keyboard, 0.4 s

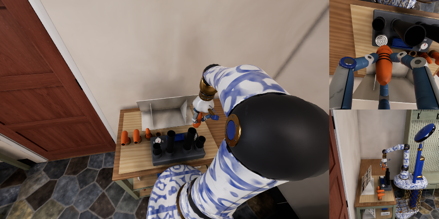R 171 480 390, 0 100 2, -97 -1 23, 27, tips 0 -21 146, 18 10 145, -20 11 146. Base. Camera 779, 0 73 69, 100 0 0

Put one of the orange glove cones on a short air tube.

> d31 f28 s49 q2 x15
